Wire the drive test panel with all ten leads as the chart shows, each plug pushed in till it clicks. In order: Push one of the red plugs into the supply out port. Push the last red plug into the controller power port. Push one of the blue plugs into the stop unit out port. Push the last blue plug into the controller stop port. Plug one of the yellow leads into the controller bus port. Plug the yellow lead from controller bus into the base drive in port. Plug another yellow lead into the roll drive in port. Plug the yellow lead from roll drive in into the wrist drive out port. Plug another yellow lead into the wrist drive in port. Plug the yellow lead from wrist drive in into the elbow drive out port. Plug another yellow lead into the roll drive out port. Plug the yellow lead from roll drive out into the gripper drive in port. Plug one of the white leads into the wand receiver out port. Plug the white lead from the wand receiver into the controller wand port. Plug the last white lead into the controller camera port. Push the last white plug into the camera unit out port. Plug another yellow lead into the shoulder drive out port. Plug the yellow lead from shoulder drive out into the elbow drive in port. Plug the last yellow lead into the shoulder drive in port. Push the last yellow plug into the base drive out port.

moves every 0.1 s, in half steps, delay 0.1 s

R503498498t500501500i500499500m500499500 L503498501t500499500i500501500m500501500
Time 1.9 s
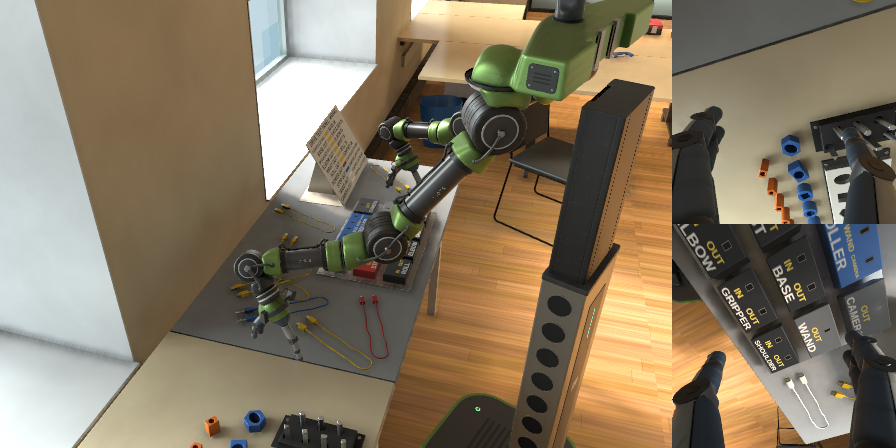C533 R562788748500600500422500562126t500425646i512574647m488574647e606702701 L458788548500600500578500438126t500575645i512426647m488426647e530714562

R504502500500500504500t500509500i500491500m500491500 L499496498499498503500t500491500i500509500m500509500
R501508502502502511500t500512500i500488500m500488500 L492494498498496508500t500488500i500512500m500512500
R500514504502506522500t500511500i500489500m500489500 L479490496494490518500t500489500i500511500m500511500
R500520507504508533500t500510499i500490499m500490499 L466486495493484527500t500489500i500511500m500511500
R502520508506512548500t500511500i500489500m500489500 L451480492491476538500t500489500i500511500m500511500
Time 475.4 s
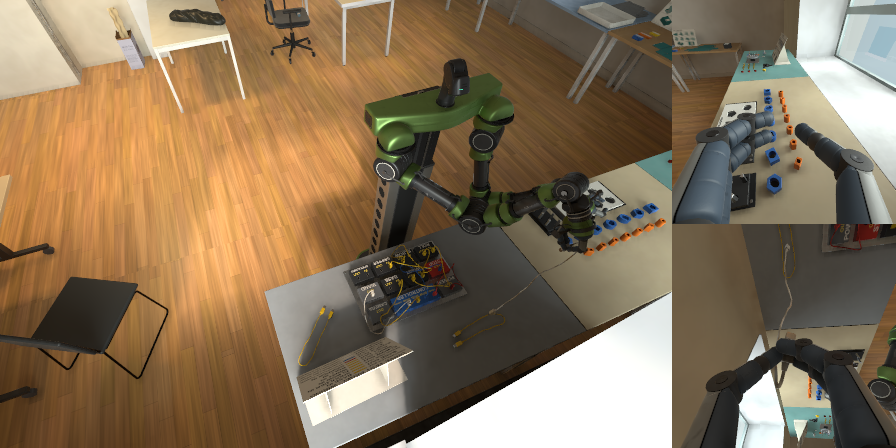C554 R689744404523597499464509593000t500490644i512501642m488515647e628761448 L786796490592534522520509402023t500521645i512480646m488480646e673829529

Ri500501500
Rt500511495i500499499m500481492
Rt500513494i500497499m500480491
Rt500514493m500479490
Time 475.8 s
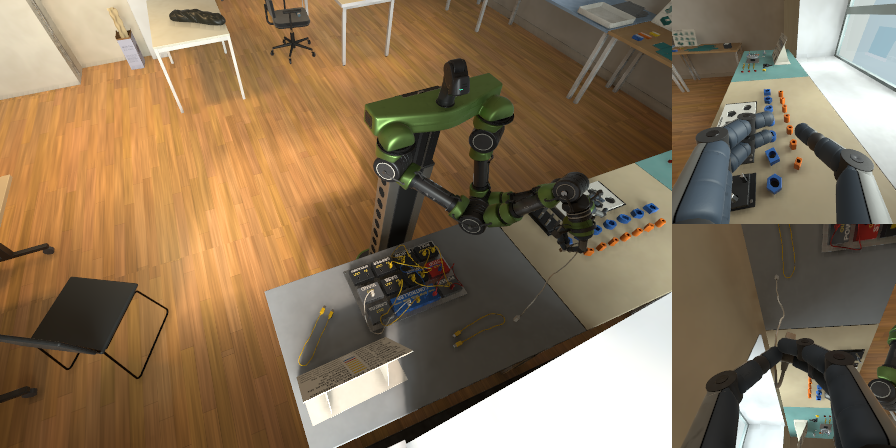C554 R689744404523597499464509593001t500490645i512502642m488515647e628761448 L786796490592534522520509402023t500521645i512480646m488480646e673829529

Rt500509496i500501500m500482492
Rt500508497i500502501m500483493
hold
hold
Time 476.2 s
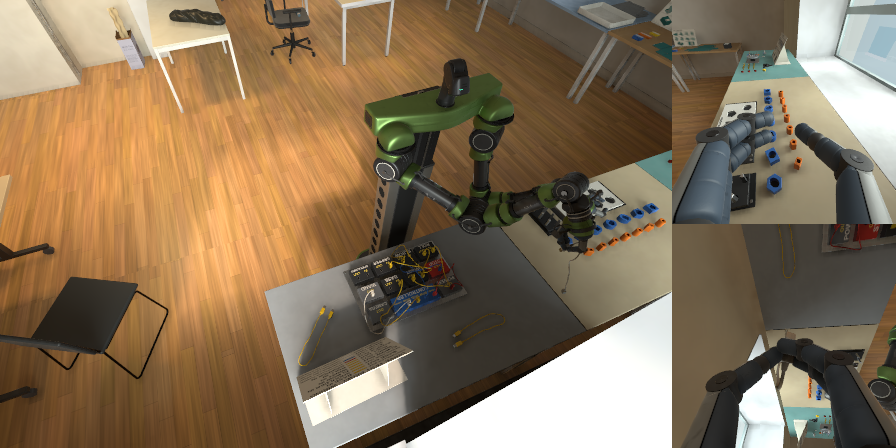C554 R689744404523597499464509593001t500490644i512502642m488515647e628761448 L786796490592534522520509402023t500521645i512480646m488480646e673829529

R496498501502502498500t500510496i500499500m500482492
R498498500503504494500t500513494i500497499m500480491
R501500496508510487500t500516493i500496498m500478490
R503500494513514482500
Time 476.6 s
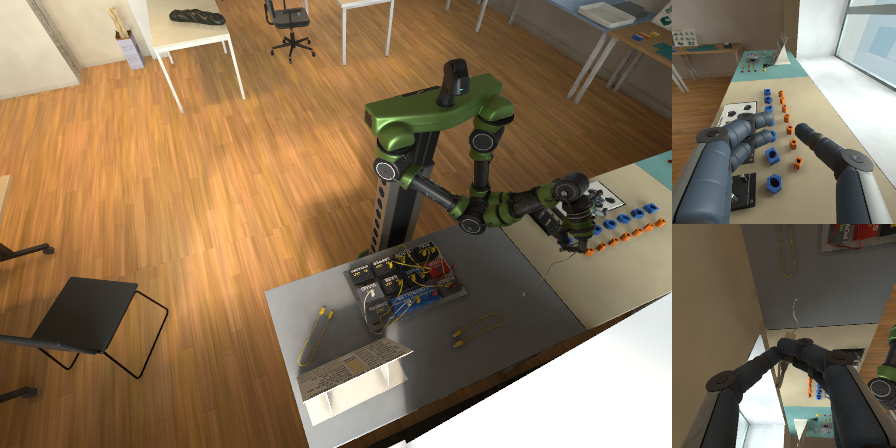C554 R689743404523597500465509593001t500490645i512501642m488515647e628761448 L786796490592534522520509402023t500521645i512480646m488480646e673829529

R505500491520520475500t500509496i500501500m500482492
R508498487525524467500t500508497i500502501
R509494483528528464500
R509492481530530462500
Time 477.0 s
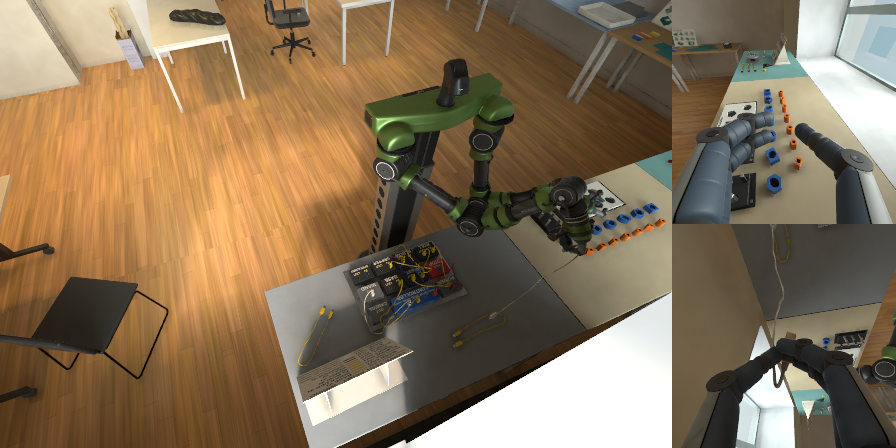C554 R691744402535594505475504597001t500490645i512501642m488515647e626762445 L786796490592534522520509402023t500521645i512480646m488480646e673829529

R507488481532530462500
R505488481532530462500
R501484478532530462500
R500482476532530462500
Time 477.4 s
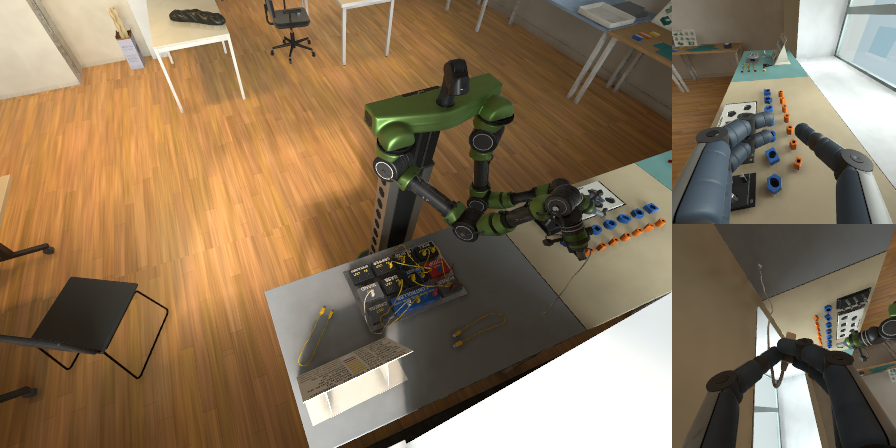C554 R693742399554583513490491599001t500490645i512502643m488515647e622765441 L786796490592534522520509402023t500521645i512480646m488480646e673829529

R498478473534530463500
R496478473534530463500
R492476471536530463500
R490474470536530465500
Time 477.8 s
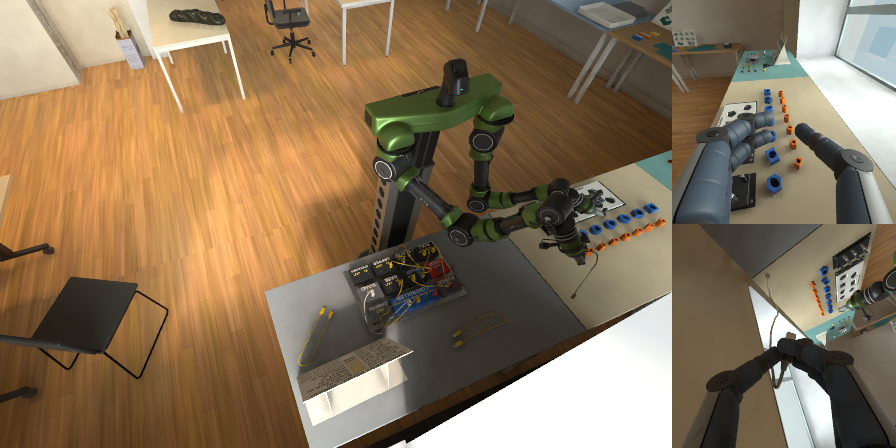C554 R694739395572568516503474596001t500490645i512502643m488515647e617767437 L786796490592534522520509402023t500521645i512480646m488480646e673829529

R487472468536530465500
R485472467536530465500
R481472465538530465500
R479472464537530467500
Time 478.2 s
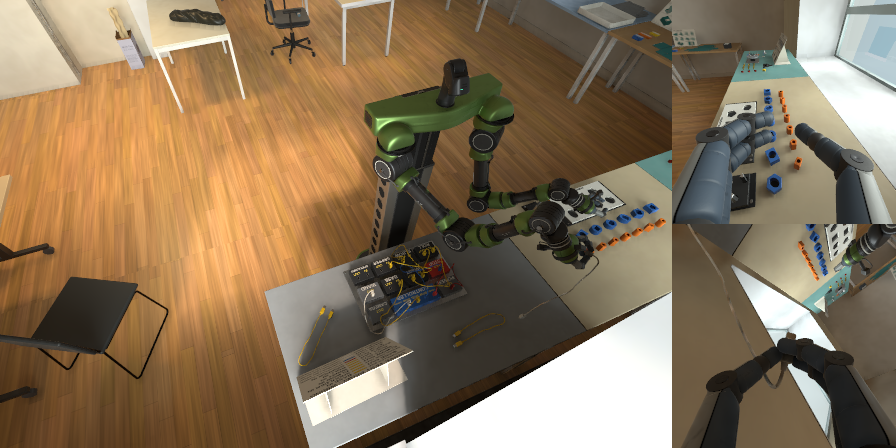C554 R693735390586549514512454588001t500490645i512502643m488515647e613770434 L786796490592534522520509402023t500521645i512480646m488480646e673829529

R475472462539528468500
R473472462539528468500
R470472459539528468500
R466472458539528468500
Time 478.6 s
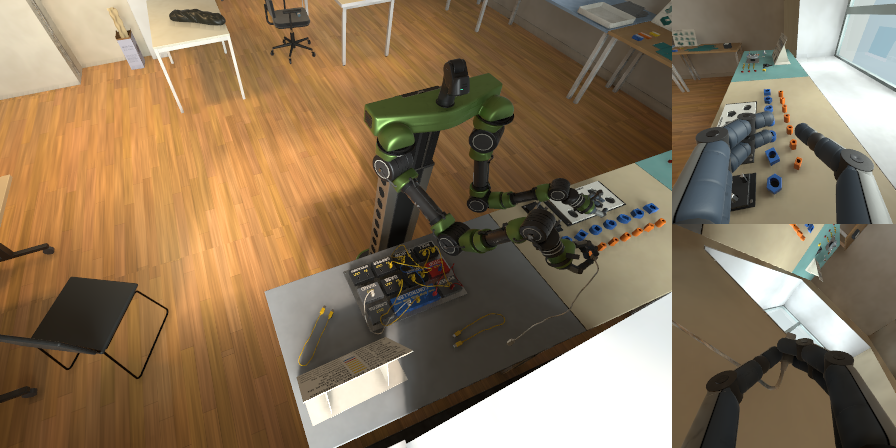C554 R691730384595531508515435574001t500490645i512502643m488515647e608772431 L786796490592534522520509402023t500521645i512480646m488480646e673829529

R462474456539528468500
R460474456541528470500
R458476455541528470500
R456478455541526470500t500510496m500483493
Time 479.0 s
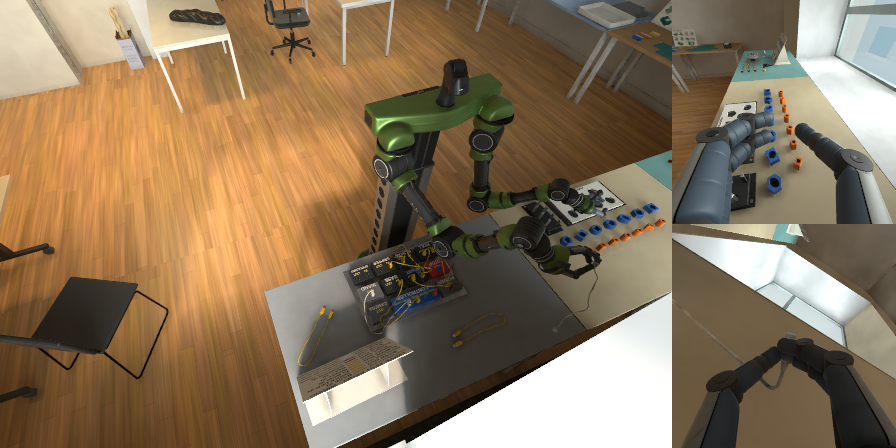C554 R686726377599513498512418556001t500490645i512502643m488515647e603774428 L786796490592534522520509402023t500521645i512480646m488480646e673829529

R452480454541526470500
R450482456543526470500
R446484455543526470500
R446486457545526472500
